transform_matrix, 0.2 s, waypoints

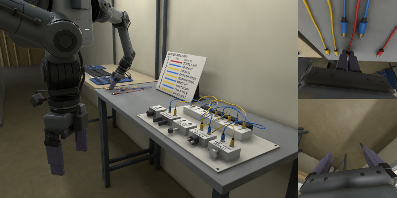R 261 -383 157, 0 0 -100, 0 100 0, 94. L -90 721 28, -45 -24 -86, 46 -89 1, 11. Base. Camera 549 -805 456, -21 93 -30, 97 23 1
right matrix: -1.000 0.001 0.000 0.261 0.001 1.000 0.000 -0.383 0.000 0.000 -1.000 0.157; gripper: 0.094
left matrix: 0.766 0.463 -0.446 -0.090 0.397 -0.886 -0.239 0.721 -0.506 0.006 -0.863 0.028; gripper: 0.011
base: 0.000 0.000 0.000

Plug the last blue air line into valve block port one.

right matrix: -1.000 0.000 0.000 0.261 0.000 1.000 0.000 -0.383 0.000 0.000 -1.000 0.157
left matrix: 0.767 0.463 -0.444 -0.089 0.399 -0.887 -0.234 0.721 -0.502 0.002 -0.865 0.019; gripper: 0.000
